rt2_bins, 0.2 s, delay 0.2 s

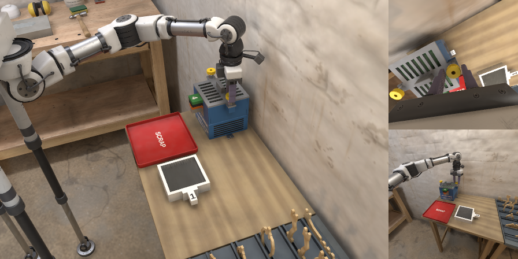R 866 -36 185, 0 0 -100, -3 -100 0, 39. Base. Camera 653 -978 865, 7 76 -65, 99 -14 -6

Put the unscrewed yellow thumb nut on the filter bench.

0 128 128 128 128 128 170 205 128 128 128
